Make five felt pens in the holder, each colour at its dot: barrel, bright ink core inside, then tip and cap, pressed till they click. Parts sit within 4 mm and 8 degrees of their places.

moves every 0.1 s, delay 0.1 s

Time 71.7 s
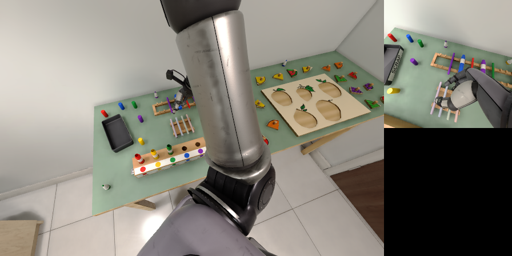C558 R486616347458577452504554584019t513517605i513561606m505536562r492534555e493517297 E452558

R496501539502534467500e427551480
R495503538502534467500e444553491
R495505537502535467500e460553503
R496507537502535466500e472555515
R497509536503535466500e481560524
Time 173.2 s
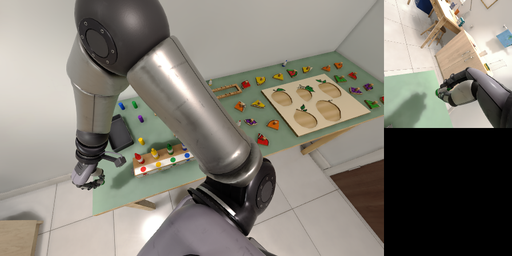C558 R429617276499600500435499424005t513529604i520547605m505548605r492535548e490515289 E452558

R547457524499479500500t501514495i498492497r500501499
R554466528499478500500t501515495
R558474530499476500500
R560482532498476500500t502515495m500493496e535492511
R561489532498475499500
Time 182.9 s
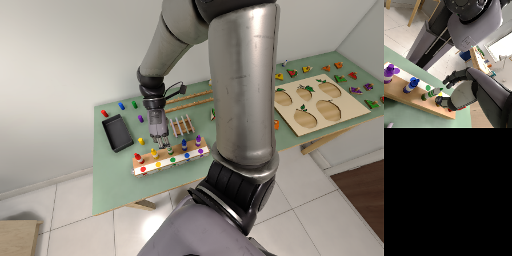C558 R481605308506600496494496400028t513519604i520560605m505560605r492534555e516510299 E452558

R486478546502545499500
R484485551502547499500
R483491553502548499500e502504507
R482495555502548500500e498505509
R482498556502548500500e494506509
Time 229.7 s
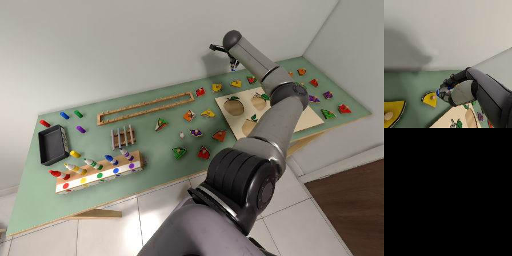C558 R555614408505600506563492577004t512530604i520547605m505548605r492536547e569576318 E452558

B526565500
B527567500
B528569501
B529570500
B529572500
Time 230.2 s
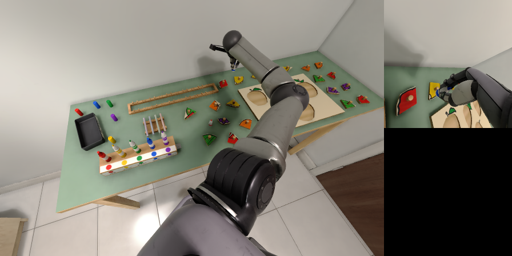C558 R555614408505600506563492577004t512530604i520547605m505548605r492536547e569576318 E452558

B529572500
B529572501
B529570501
B528569500
Rt504514495i498490496r500501499 B527567500
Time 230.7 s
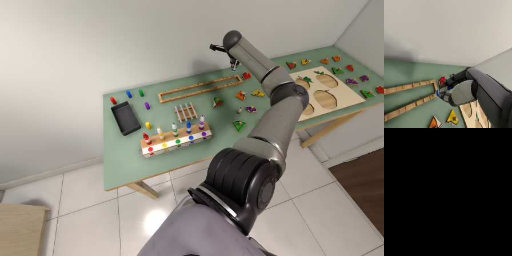C558 R555614408505600506563492577004t512530604i520547605m505548605r492536547e570576318 E452558

B526565500
B525562500
B524558500
B522554500
B520550501
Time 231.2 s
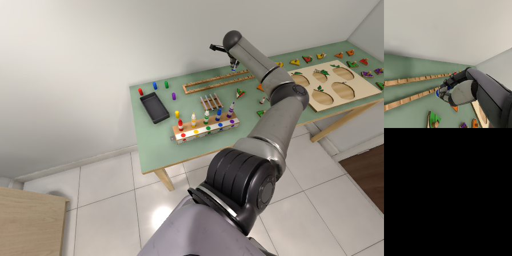C558 R555614408505600506563492577004t512530604i520547605m505548605r492537546e570576318 E452558

B518545501
B516540500
B514534500
B512528500
B509522500
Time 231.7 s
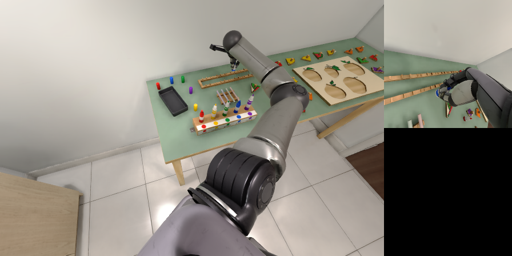C558 R555614409505600506563492577004t512530604i520547605m505548605r492537546e570576318 E452558

B506516500
B504509500
hold
hold
hold
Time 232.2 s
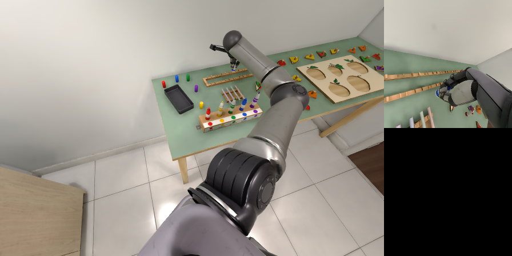C558 R555614408505600506563492577004t512530604i520547605m505548605r492537546e570576318 E452558

hold
hold
hold
hold
R500488499t502514495m500494498
R500476496499499500500
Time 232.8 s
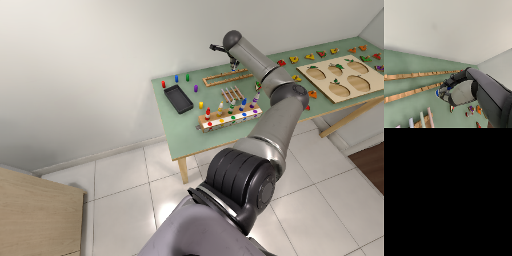C558 R555614408505600506563492577004t512530604i520547605m505548605r492537546e570576318 E452558

R501464486495493502500
R502460472490489503500
R504465456483491502500
R505474447478497500500
R504485451480504497500
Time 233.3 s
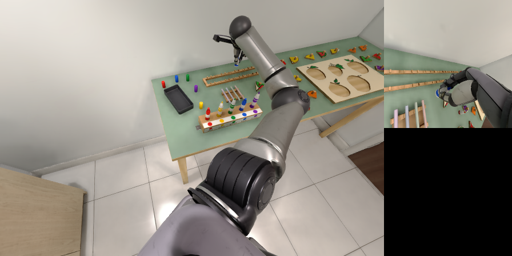C558 R556601399503600495556503583004t512530604i520547605m505548605r492537546e572580315 E452558

R503493462485509496500
R502498472490511495500
R501499476492512495500e502495499
R502499477493513495500e504487499
R502500479495513495500e508481496
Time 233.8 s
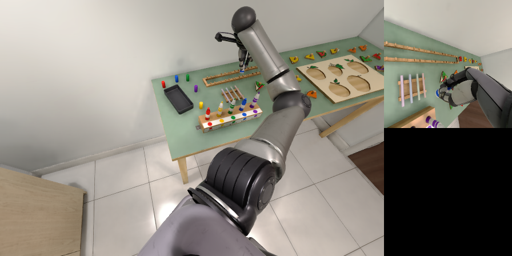C558 R557598384506597476566515574004t512530604i520547605m505548605r492537546e573579315 E452558

R501501482497512495500e508479496
R500501485498511495500
R499501486499511495500
R500501487499511496500
R500501487500512496500
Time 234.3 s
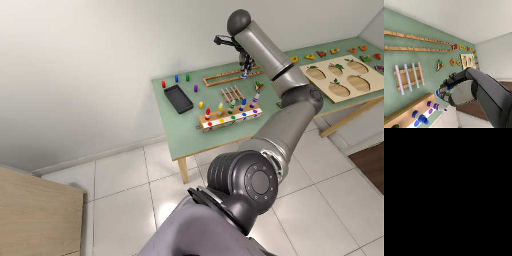C558 R558599377507595471578513561004t512530604i520547605m505548605r492537546e575572313 E452558

R501501486500512496500
R500501486500512496500e502473495
R501502481502518494500e502466493
R501503474505527491500e500459492
R501506468510535489500e498458491
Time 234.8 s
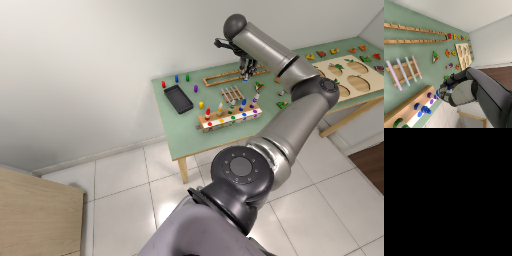C558 R559600371507595470589507545004t512530604i520547605m505548605r492537546e577560310 E452558

R501507466514539488500e497464492
R501510468518540489500e498474492
R502511472520539491500e500484493
R502513478519533493500e500489495
R501515484515525495500e499493498
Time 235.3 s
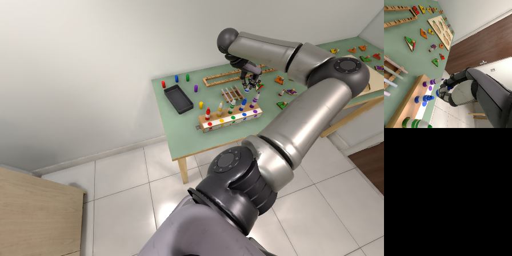C558 R559603360509599487599490493004t512530604i520547605m505548605r492537546e576549307 E452558

R500513490510515496500
hold
R499503498502503499500t504513495m500493496
hold
hold
